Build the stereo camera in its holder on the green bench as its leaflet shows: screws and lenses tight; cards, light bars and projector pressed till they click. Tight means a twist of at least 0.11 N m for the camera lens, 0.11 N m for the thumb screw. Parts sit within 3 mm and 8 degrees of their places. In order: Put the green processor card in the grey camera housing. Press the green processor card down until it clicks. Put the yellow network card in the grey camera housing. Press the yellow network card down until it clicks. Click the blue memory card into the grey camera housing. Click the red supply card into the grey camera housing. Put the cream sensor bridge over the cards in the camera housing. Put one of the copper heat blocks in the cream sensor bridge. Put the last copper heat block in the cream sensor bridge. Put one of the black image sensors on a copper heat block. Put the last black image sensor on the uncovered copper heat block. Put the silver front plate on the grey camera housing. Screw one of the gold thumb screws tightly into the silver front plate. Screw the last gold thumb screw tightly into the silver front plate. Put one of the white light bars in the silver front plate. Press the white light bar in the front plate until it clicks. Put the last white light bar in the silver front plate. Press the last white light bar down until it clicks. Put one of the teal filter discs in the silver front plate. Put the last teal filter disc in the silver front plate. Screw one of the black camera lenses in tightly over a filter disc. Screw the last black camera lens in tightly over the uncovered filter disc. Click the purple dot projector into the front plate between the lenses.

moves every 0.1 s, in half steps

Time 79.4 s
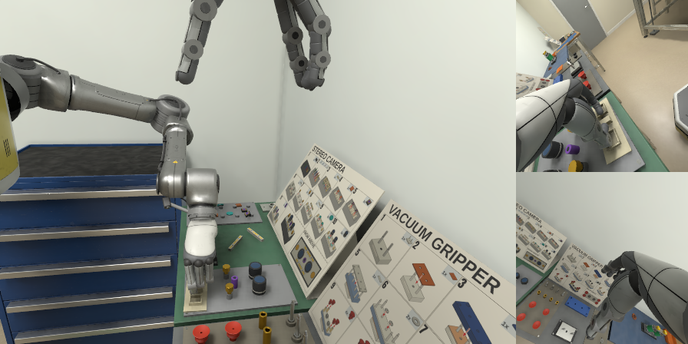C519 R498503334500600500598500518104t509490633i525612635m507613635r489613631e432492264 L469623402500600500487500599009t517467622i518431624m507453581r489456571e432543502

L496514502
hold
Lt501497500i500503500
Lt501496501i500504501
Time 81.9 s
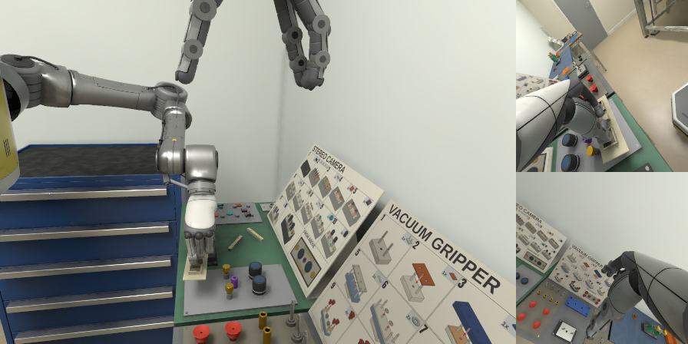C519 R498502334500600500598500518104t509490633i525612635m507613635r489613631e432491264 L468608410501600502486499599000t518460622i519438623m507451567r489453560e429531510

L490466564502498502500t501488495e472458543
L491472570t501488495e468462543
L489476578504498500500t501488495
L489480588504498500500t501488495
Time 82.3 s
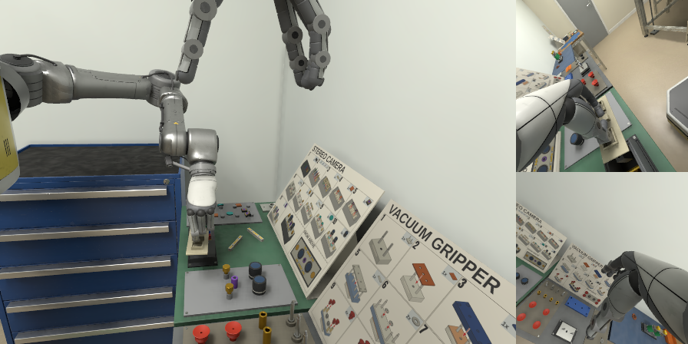C519 R498502334500600500598500518104t509490633i525612635m507613635r489613631e432491264 L467602425501600503484497599000t518460622i519438623m507451567r489453560e421523520

L487486595504498502500t501488495
L488492599504496502500t501488495
L487502593t501488495
L489514582502498502500t501488495
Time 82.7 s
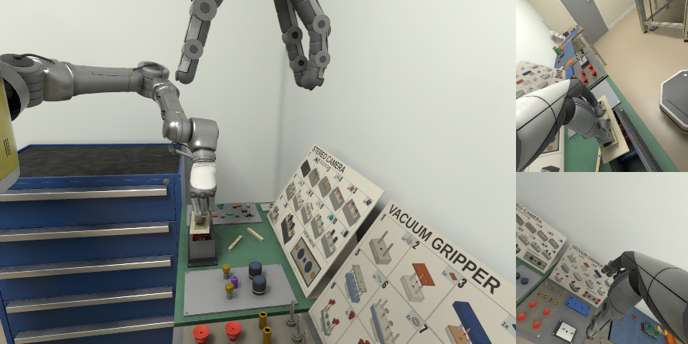C519 R497502334500600500598500518104t509490633i525612635m507613635r489613631e432491264 L465601445500600505482495598000t518460622i519438623m507451567r489453560e409518530

L492524560t501488495e479496515
L495532534t501488495e494506504
L499528514502500500500t501488495e502514498
L498516504t501488495
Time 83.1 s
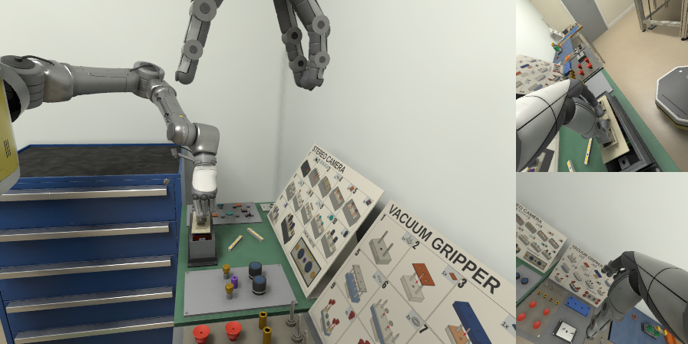C519 R497503334500600500598500518104t509490633i525612635m507613635r489613631e432492264 L464606454499600505482495598000t518460622i519438623m507451567r489453560e406519533

L498504500502500500500t501488495
Lt501488495
Lt501488495
Lt501488496
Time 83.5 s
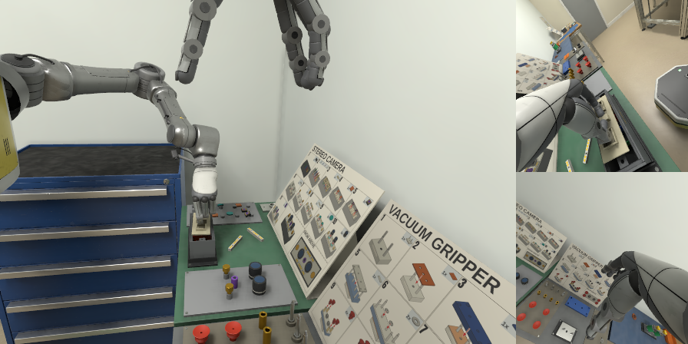C519 R497502334500600500598500518104t509490633i525612635m507613635r489613631e432491264 L464608454499600506482494598000t518460622i519438623m507451567r489453560e406519533

hold
hold
L498502500498494500500
L496506500496490500500
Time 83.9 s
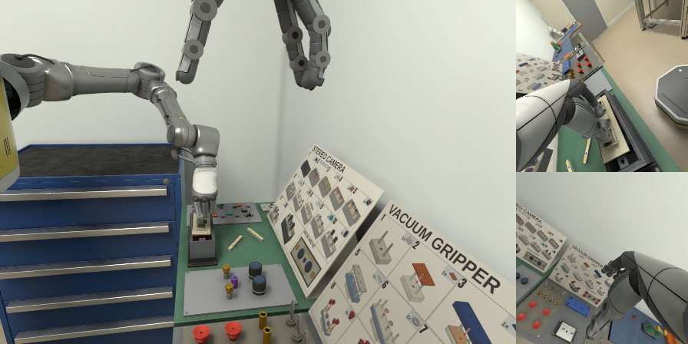C519 R498502334500600500598500518104t509490633i525612635m507613635r489613631e432491264 L464608454499600506480494598000t518460622i519438623m507451567r489453560e406519533

L496508500
L496506500
L498506500
L498506500
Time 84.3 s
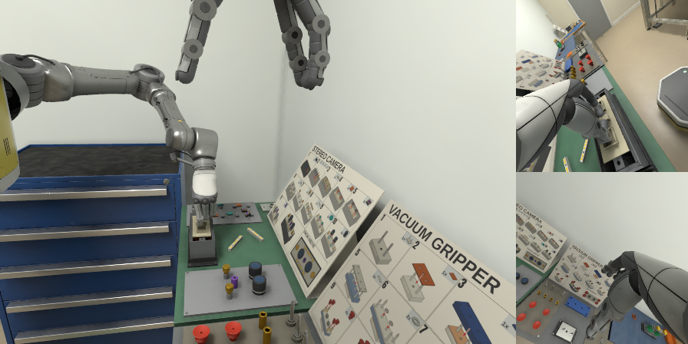C519 R497502334500600500598500518104t509490633i525612635m507613635r489613631e432491264 L464610454499600505478495597000t518460622i519438623m507451567r489453560e405521533

L498504500
L498502500
hold
L498500500500498500500
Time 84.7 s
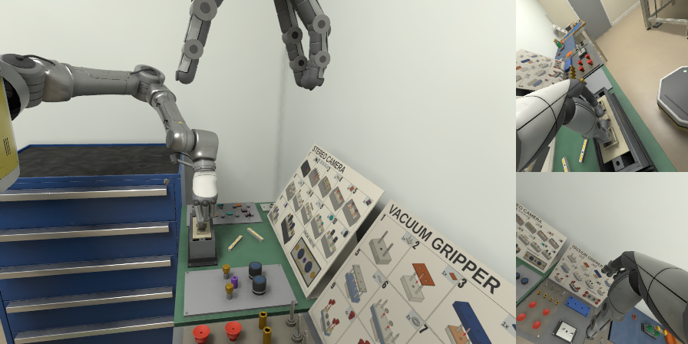C519 R498502334500600500598500518104t509490633i525612635m507613635r489613631e432491264 L464611454499600505478495597000t518460622i519438623m507451567r489453560e405521533

hold
hold
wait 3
L496506500
L496512500
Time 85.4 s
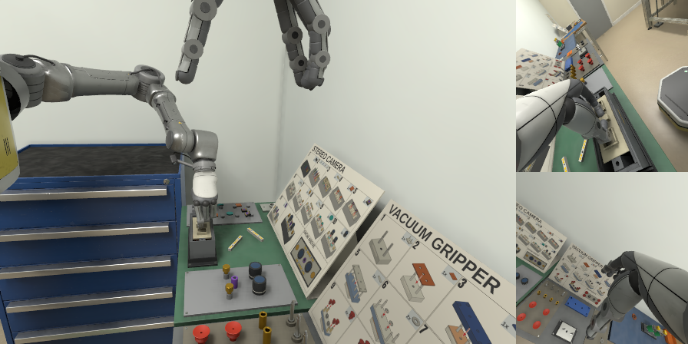C519 R498502334500600500598500518104t509490633i525612635m507613635r489613631e432491264 L464611454499600505477495597000t518460622i519438623m507451567r489453560e405522533

L498516500
L498516500
L498510500
hold
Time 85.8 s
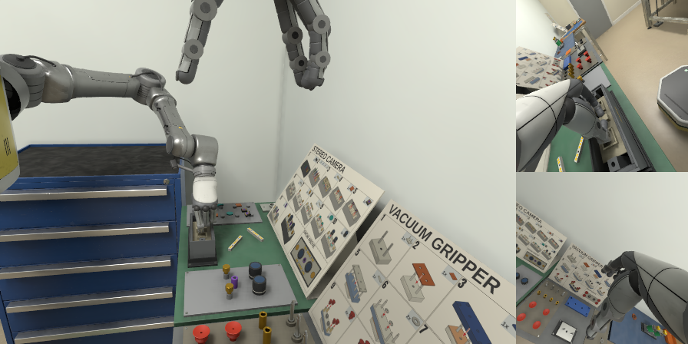C519 R498502334500600500598500518104t509490633i525612635m507613635r489613631e432491264 L464615454499600505477495597000t518460622i519438623m507451567r489453560e406524532

hold
Lt501494498i501506498
Lt500499500i500501500
Lt500501500i500499500
hold
Lt500501500i500499500
Lt500501500i500498500
Lt500503500i500496500
Li499496500
Li499496501
Lt499503500
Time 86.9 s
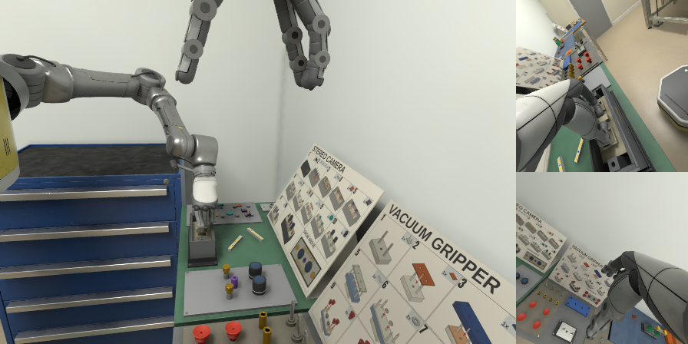C519 R497502334500600500598500518104t509490633i525612635m507613635r489613631e432491264 L464615454499600505477495597004t517464622i519435622m507451567r489453560e406524532

L498490500i499496501
L498472502
L499460514t500501500
L499464534i500501500m500501505r500502505
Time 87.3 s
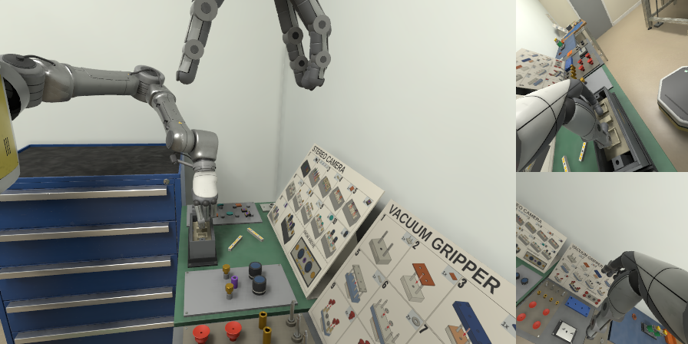C519 R498503334500600500598500518104t509490633i525612635m507613635r489613631e432491264 L464610455499600505477495597009t517466622i518431623m507451567r489453560e405521534

L502474558498502500500t499505500i500496500m500502508r500503507
L507482584m500501509r500503507
L508488600498502500500m500500507r500501506
Re506502506 L508496600498500500500e467494517
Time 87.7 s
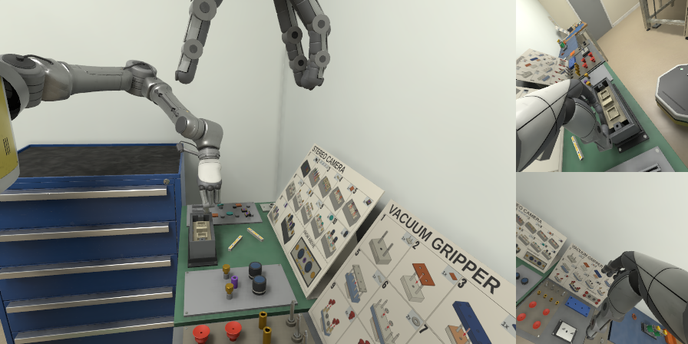C519 R497502334500600500598500518104t509490633i525612635m507613635r489613631e432491264 L465606471499600503478497597014t516471622i518428623m507453577r489457569e397518538

L507502592498500500500m500500503e475502515
L505506584498502500500r500500501e480508511
L505512576498502500500e488510506
L504520566
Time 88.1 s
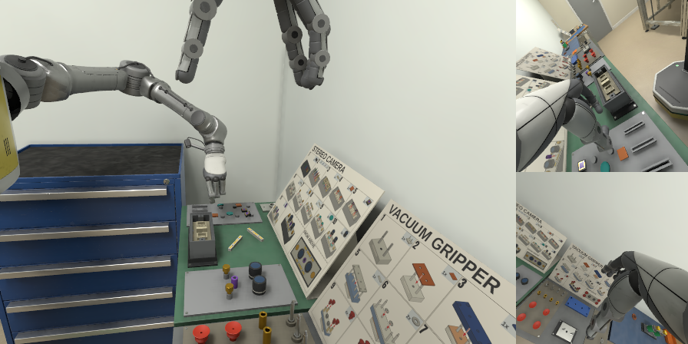C519 R497502334500600500598500518104t509490633i525612635m507613635r489613631e432491264 L467607489500600501479499598015t516471622i518427623m507453580r489456571e391518541

L504528554500500500500
L502536542500500500500
L501540528
L499540516500500500500
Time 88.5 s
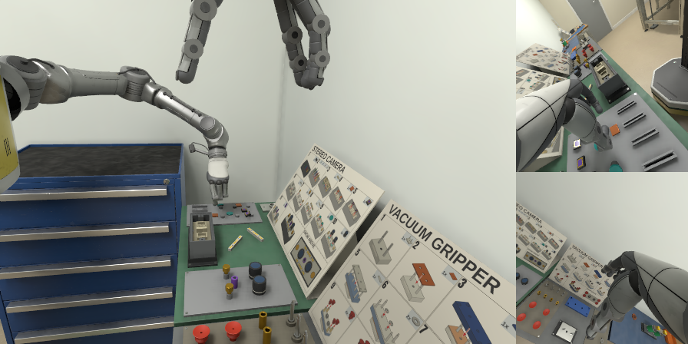C519 R497502334500600500598500518104t509490633i525612635m507613635r489613631e432491264 L468615498500600500479500598015t516471622i518427623m507453580r489456571e391523541

L498530508
L498516502
hold
L498500500
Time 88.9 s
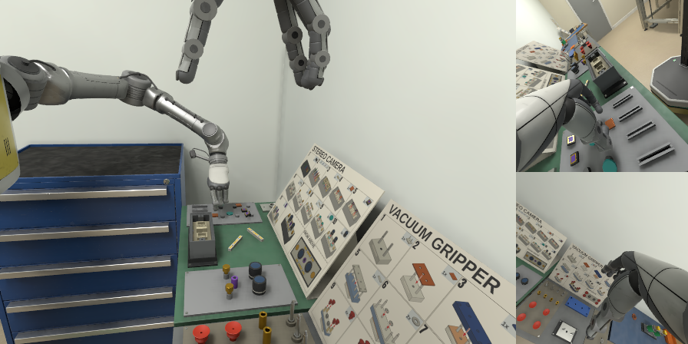C519 R497502334500600500598500518104t509490633i525612635m507613635r489613631e432491264 L468619500500600500479500598015t516471622i518427623m507453580r489456571e391526540

hold
hold
hold
L498514500
L498528500500502500500
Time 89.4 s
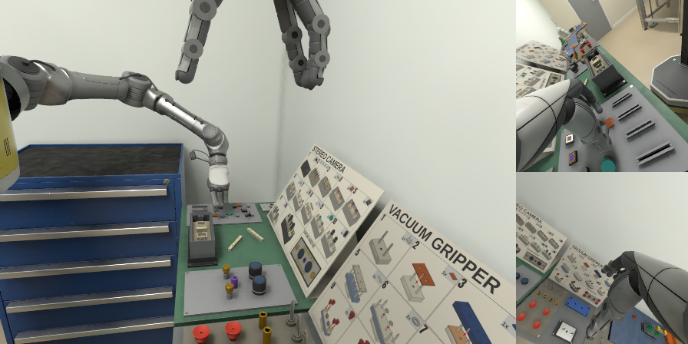C519 R497502334500600500598500518104t509490633i525612635m507613635r489613631e432491264 L468622500500600500479500598015t516471622i518427623m507453580r489456571e392527540

L498532500
L498524498e510514494
L498512500e512506494
hold
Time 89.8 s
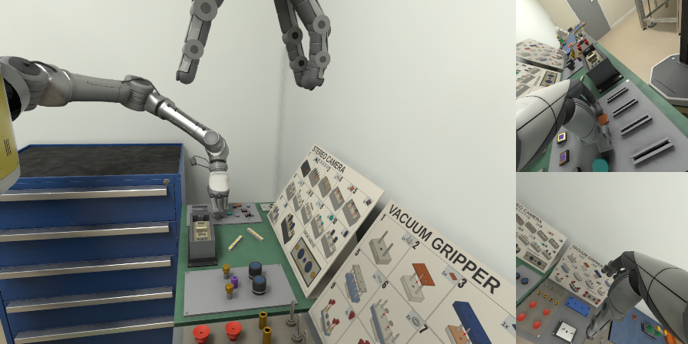C519 R498502334500600500598500518104t509490633i525612635m507613635r489613631e432491264 L468626500499600500480500598015t516471622i518427623m507453580r489456571e393530539

hold
Lt500499500i499501500
Lt501496500i500504500
hold
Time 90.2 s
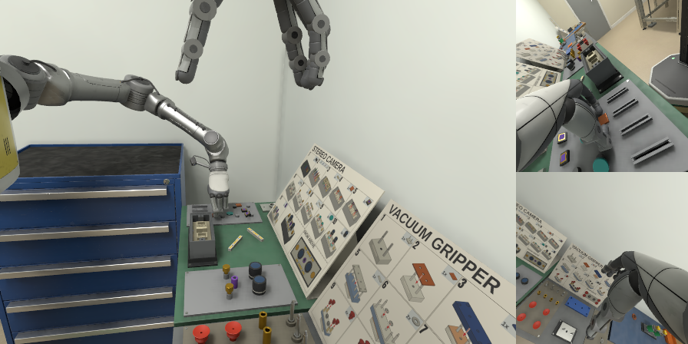C519 R497502334500600500598500518104t509490633i525612635m507613635r489613631e431491263 L468626500500600500480500598013t516470622i518428623m507453580r489456571e393530539

Lt501496500i501504500
Lt501496501i501504501
Li500504501
Lt501496500i500505500
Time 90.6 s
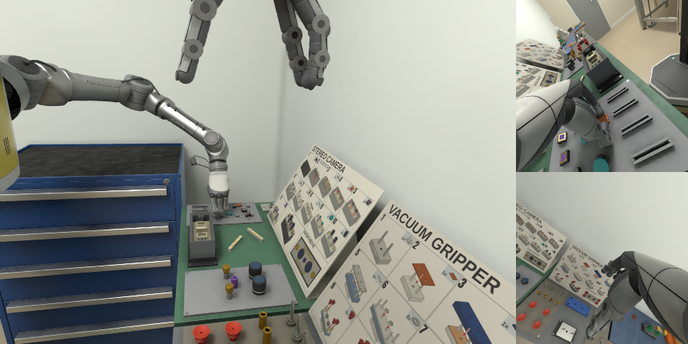C519 R497502334500600500598500518104t509490633i525612635m507613635r489613631e431491263 L468626500500600500480500598005t517465623i518434624m507453580r489456571e393530539

Lt500499500i500501500
Lt501496499i501504498m499500499
Lt501494498i501505497m500500497r500500497
Li501506498m500500496
Lt501493498r500500497
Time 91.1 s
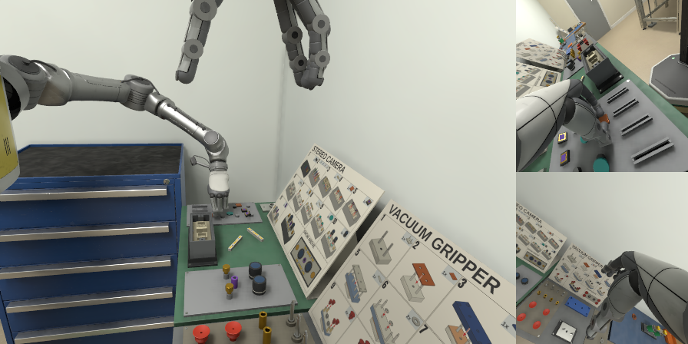C519 R497502334500600500598500518104t509490633i525612635m507613635r489613631e431491263 L468626500500600500480500598004t517464623i519435624m507453578r489456569e393530539

Lt501493498i501506498m500500497r500500497
Lt501492497i501507497m500500497r500500497
Lt501491497i501508497m500500497r500499497
L498496498t501490496i501509496m500500497r500499497
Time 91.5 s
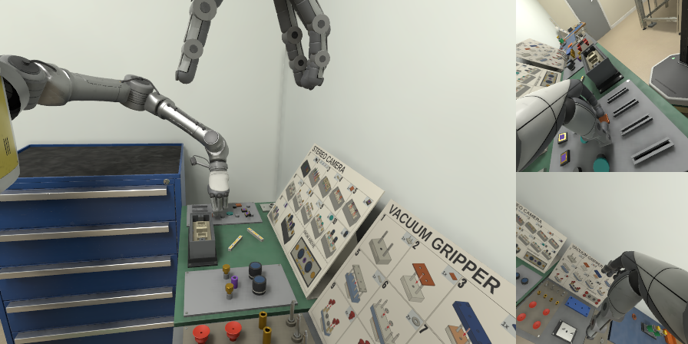C519 R497502334500600500598500518104t509490633i525612635m507613635r489613631e431491263 L468626500500600500480500598004t517464623i519435624m507453574r489456565e393530539

L496478498
L498458496t501489496i502510495m500500497r500499498
L498448490500498498500
L495448482t501489496m500499497r500499498
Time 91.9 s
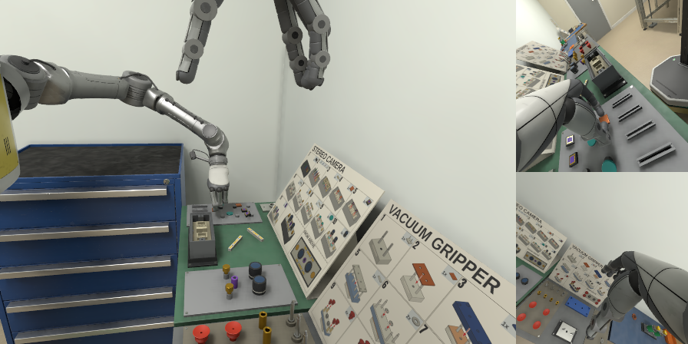C519 R498502334500600500598500518104t509490633i525612635m507613635r489613631e431491263 L468619499500600500479500598004t517464622i519435624m507453570r489455562e391526540

L493452476500498500500
L493456468
L492462458500496500500e504474500
L492468450e508476498
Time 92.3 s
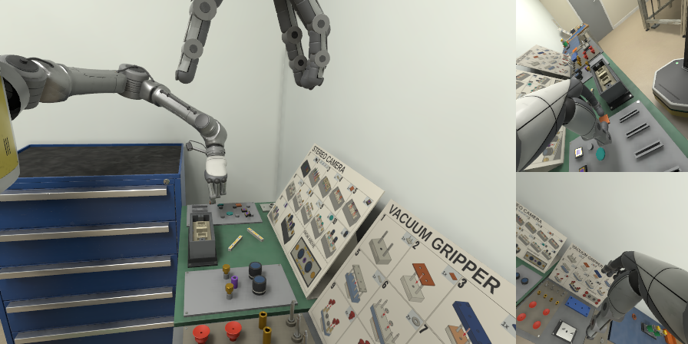C519 R497502334500600500598500518104t509490633i525612635m507613635r489613631e432491264 L467610492500600501477500597004t517464622i519435624m507452568r489454561e390520541

L490474444498498500500
L490480440498496500500
L487488430
L487494422500496500500
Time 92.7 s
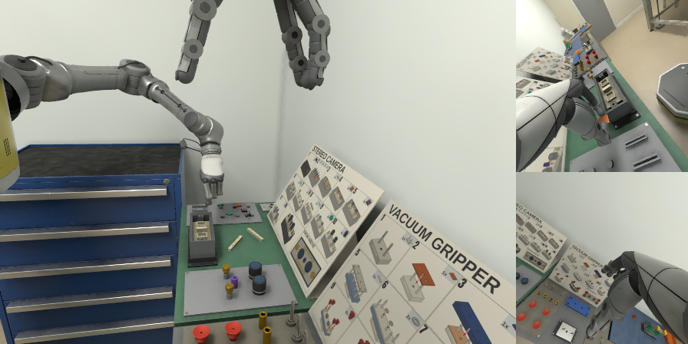C519 R497502334500600500598500518104t509490633i525612635m507613635r489613631e432491264 L465606479500600500475500597004t517464622i519435624m507452568r489454561e392517540

L487500416500496500500e535500485
L487508418e535502483
L490518440498498500500
L493526466
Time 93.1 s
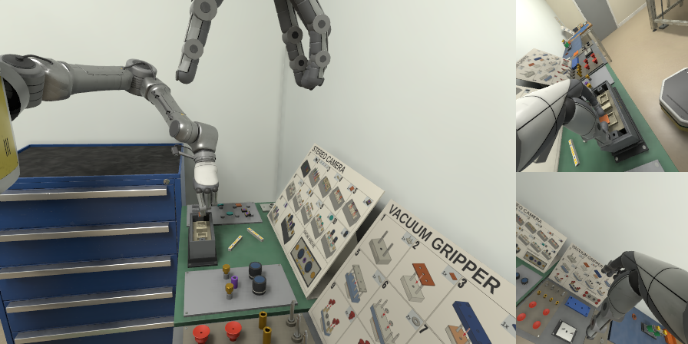C519 R498502334500600500598500518104t509490633i525612635m507613635r489613631e432491264 L463608463500600501473499596004t517464622i519435624m507452568r489454561e398518537

L493520486
L496508498
hold
hold
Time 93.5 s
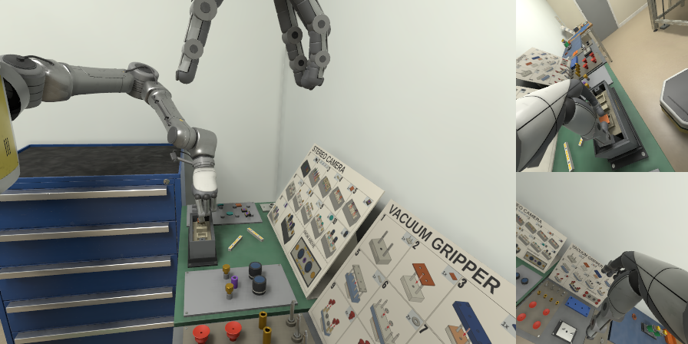C519 R497502334500600500598500518104t509490633i525612635m507613635r489613631e432491264 L463611462500600500473500596004t517464622i519435624m507452568r489454561e399520537

hold
L500502500500502498500
L500506502500504498500
L500510500
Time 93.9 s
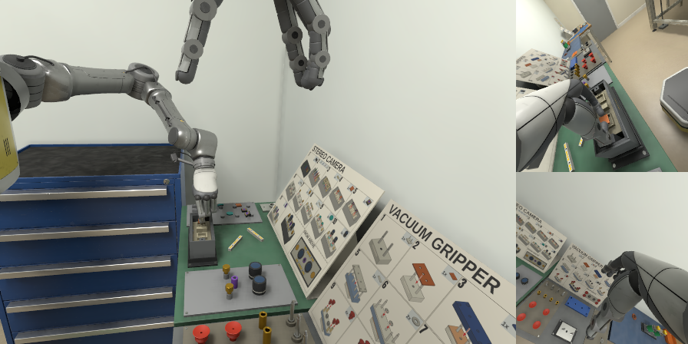C519 R498502334500600500598500518104t509490633i525612635m507613635r489613631e432491264 L463612462500600500474500597004t517464622i519435624m507452568r489454561e399520537

L498510500
L498506500
L498502500
hold
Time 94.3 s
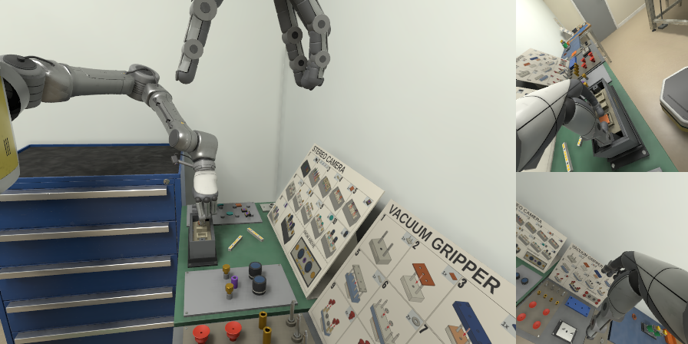C519 R497502334500600500598500518104t509490633i525612635m507613635r489613631e432491264 L463613462500600500474500597004t517464622i519435624m507452568r489454561e400521536

L496500500
L494500500
L492500498
hold
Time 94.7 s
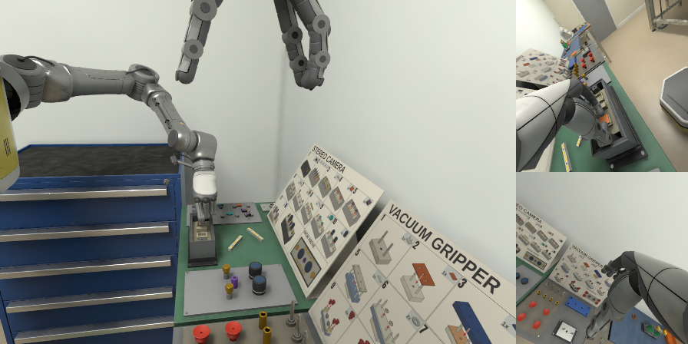C519 R497502334500600500598500518104t509490633i525612635m507613635r489613631e432491264 L463613462500600500474500597004t517464622i519435624m507452568r489454561e399521537

hold
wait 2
Lt501495499i501505498
Lt500500501i500501500
Lt500501500i500499500
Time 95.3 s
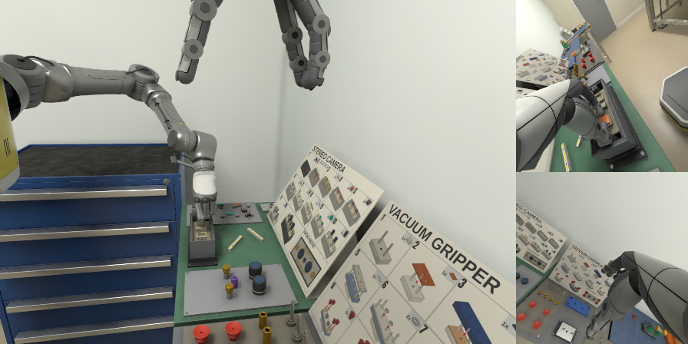C519 R497502334500600500598500518104t509490633i525612635m507613635r489613631e432491264 L463613462500600500474500597004t517464623i519435624m507452568r489454561e399521537

hold
Lt500502500i500498500
Lt500503500i500498500
Lt499506500i499496500
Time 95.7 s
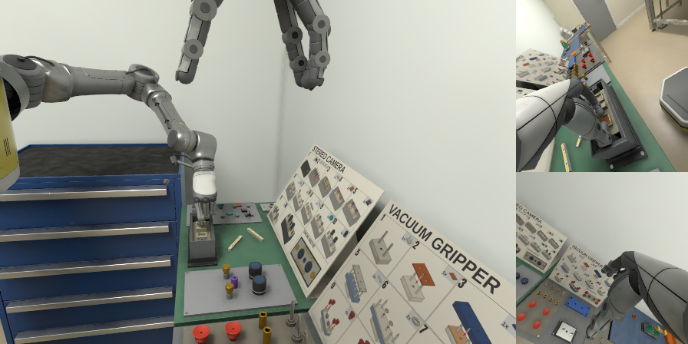C519 R498502334500600500598500518104t509490633i525612635m507613635r489613631e432491264 L463613462500600500474500597005t517464622i519433624m507452568r489454561e399521537

Lt499507500
Lt499507500
Li500499500
Lt499504501
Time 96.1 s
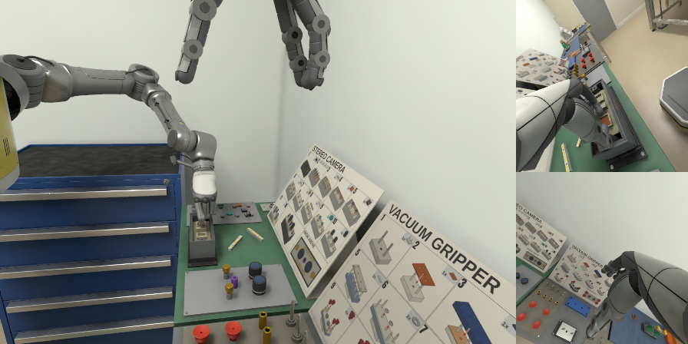C519 R497502334500600500598500518104t509490633i525612635m507613635r489613631e432491264 L463613461500600500474500597013t516470621i518429624m507452568r489454561e399521537

hold
hold
L498484506
L500468512
L507466526t500499501m500501503r500501503
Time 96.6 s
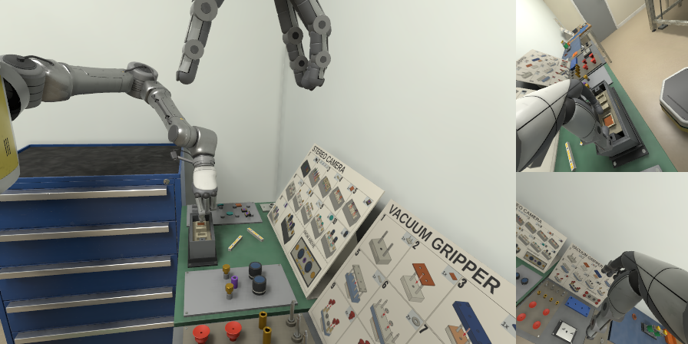C519 R498502334500600500598500518104t509490633i525612635m507613635r489613631e432491264 L463609463501600500474500597015t516472622i518429624m507452568r489454561e398520537

L514476544t500499500i499498499m500500506r500501506
L524488567498498498500m500501508r500501506
L533498587496498500500m500500507r500501506e488506506
L538508597496498500500m500500505r500501504e492514504
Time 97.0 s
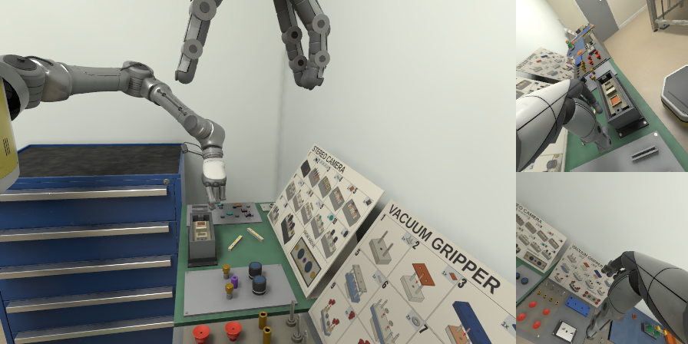C519 R497502334500600500598500518104t509490633i525612635m507613635r489613631e432491264 L469607478501600498474502596015t516471622i518427623m507453577r489456569e394519539

L538512599496496500500m500500503r500501503e498526500
L538516599496496500500e506530496
L538516599496498498500r500500501
L536516599498498498500
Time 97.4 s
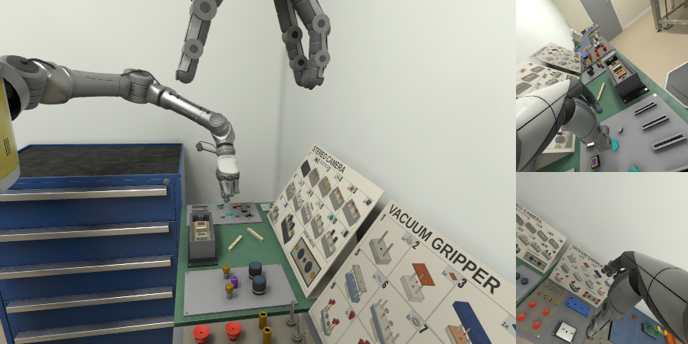C519 R497502334500600500598500518104t509490633i525612635m507613635r489613631e432491264 L477610497502600494472506596015t516471622i518427623m507453579r489457571e394524539

L536518599498496498500m500500501
L535520595498496498500
L533522587e547538470
L524526563500498500500e547534468
